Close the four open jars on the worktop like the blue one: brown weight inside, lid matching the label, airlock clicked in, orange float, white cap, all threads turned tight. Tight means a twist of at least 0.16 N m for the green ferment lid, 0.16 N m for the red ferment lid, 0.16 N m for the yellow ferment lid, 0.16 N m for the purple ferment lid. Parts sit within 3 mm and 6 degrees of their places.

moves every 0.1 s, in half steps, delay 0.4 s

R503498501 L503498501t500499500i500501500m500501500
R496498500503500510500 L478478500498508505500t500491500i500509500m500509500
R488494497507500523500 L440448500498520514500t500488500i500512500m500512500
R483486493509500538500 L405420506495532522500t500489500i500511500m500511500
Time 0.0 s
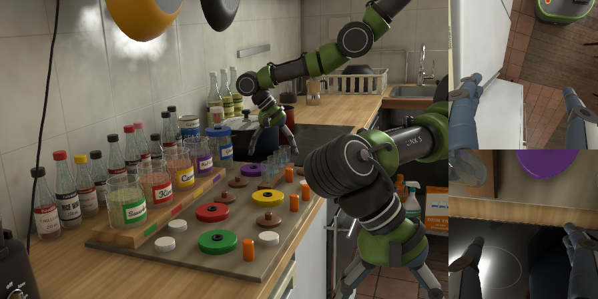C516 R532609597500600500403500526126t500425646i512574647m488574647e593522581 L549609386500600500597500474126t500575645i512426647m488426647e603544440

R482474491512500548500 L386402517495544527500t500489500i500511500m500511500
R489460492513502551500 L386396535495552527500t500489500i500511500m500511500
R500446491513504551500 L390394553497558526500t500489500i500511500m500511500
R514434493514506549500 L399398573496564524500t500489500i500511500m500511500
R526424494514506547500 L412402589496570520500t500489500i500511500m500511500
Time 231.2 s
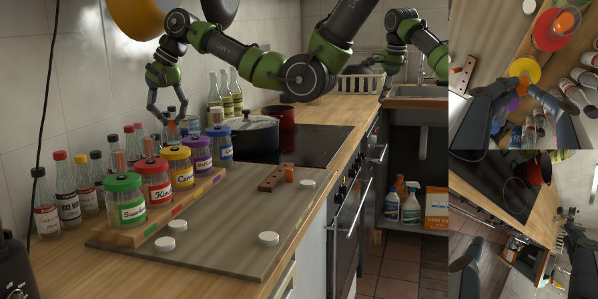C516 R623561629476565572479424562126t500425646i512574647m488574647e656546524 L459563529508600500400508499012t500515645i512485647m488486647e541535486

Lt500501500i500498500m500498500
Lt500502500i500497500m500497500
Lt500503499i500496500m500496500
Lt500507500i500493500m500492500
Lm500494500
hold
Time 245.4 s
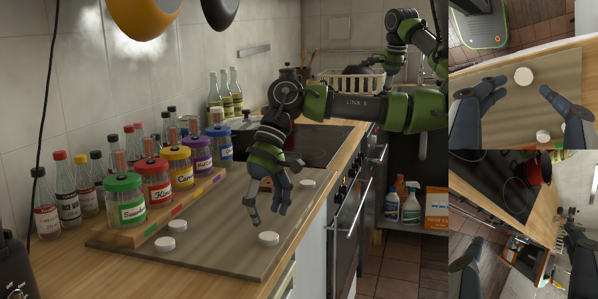C516 R623561629476565572479424562126t500425646i512574647m488574647e656546524 L513600460500600500430500429053t500536645i512466647m488465647e610546453

hold
hold
L500500500
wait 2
L500510500
L498524501
L497546499
L497562499
L499562498
L500550500501502502500
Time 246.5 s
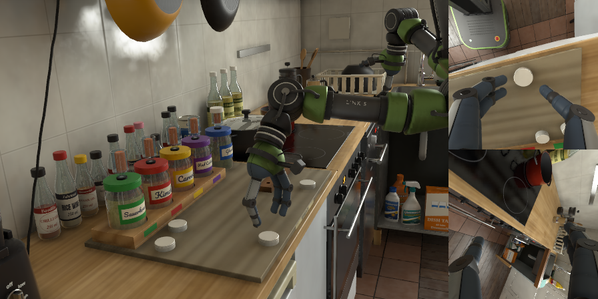C516 R623561629476565572479424562126t500425646i512574647m488574647e656546524 L513601460500600500430500429053t500536645i512466647m488465647e610546453

L500530500
hold
L502506499
hold
hold
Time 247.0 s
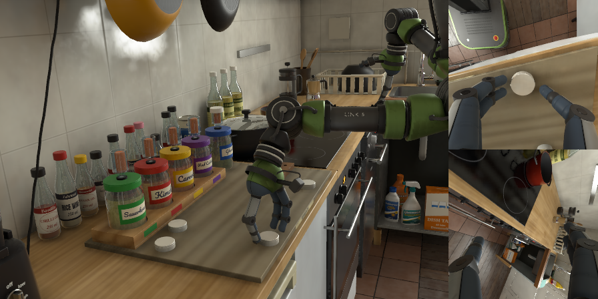C516 R623561629476565572479424562126t500425646i512574647m488574647e656546524 L513611460500600500429500429053t500536645i512466647m488465647e609546453

Lt500496500i500505500m500504500
Lt500495500i500506500m500505500
Lt500495500m500505500
Lt500495500i500506500m500506500
Lt500495500i500506500m500506500
Lt500495500i500506500m500506500
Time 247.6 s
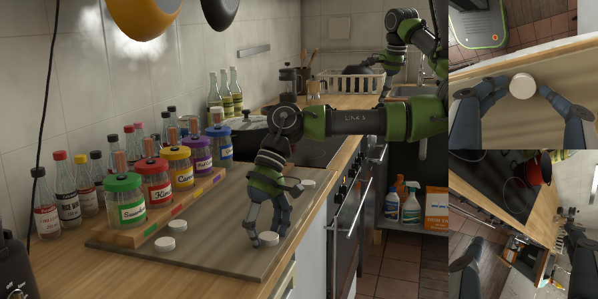C516 R623561629476565572479424562126t500425646i512574647m488574647e656546524 L513613460500600500429500429048t500533646i512467647m488468647e609546453

Lt500495500i500506500m500506500
Lt500501500i500507500m500501500
Lt500501500i500507499m500500499
Li500507499
Lt500493498i500505498m500506498
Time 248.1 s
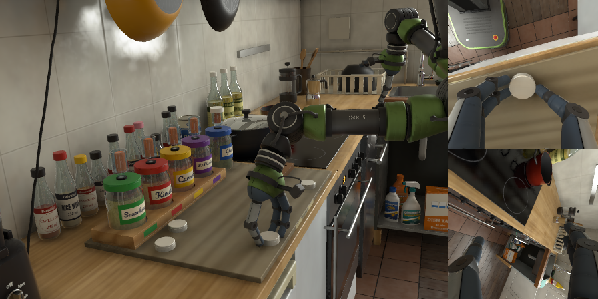C516 R623561629476565572479424562126t500425646i512574647m488574647e656546524 L513612460500600500429500429037t500527646i512471647m488474647e609546453

Lt500482494i500512496m500514496
Lt500474490i500519494m500520494
Lt500473489i500522493m500522493
Li500523493
Lt500477492i500521494m500519494
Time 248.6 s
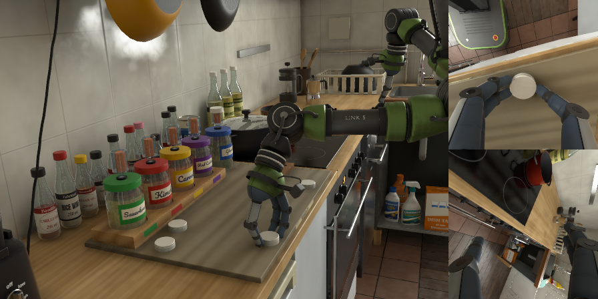C516 R623561629476565572479424562126t500425646i512574647m488574647e656546524 L513613460500600500429500429035t500527645i512473647m488475646e609546453

L500498500t500483495i500517496m500515496
L498484501i500517495
L492464502
L472432507
L450406511500498500500
L426390518
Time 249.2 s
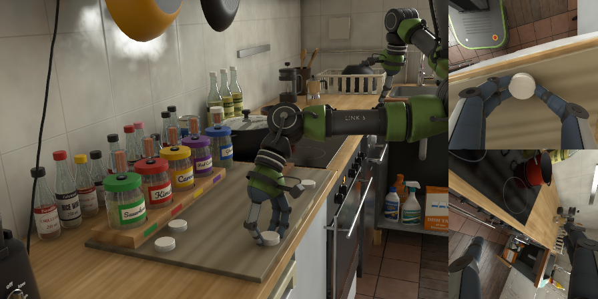C516 R623561629476565572479424562126t500425646i512574647m488574647e656546524 L513613460500600500429500429033t500525645i512473647m488476646e609546453

L408386522
L397390525501500497500
L389394527
L384398527
L381402528
